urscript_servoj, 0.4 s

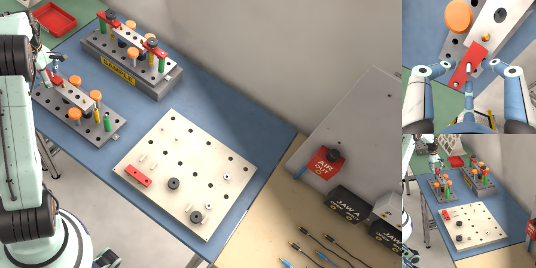R joints -49 33 90 -13 52 -125, 362 403 93, 6 -5 -100, -100 -3 -6, 53, tips 0 -37 147, 29 18 146, -28 17 146. Torso joints 280. Base. Camera -61 -377 1149, 48 18 -86, 57 -81 16
servoj([-0.8619, 0.5744, 1.5711, -0.2281, 0.9159, -2.1753])
rq_move(159)
set_thumb([0.000, -0.037, 0.147])
set_index([0.029, 0.018, 0.146])
set_middle([-0.028, 0.017, 0.146])
set_torso([0.280])
set_base([0.000, 0.000, 0.0000])

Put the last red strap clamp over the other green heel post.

servoj([-0.8599, 0.5451, 1.5540, -0.2204, 0.9620, -2.1729])
rq_move(162)
set_thumb([0.000, -0.034, 0.147])
set_index([0.029, 0.017, 0.147])
set_middle([-0.030, 0.017, 0.146])
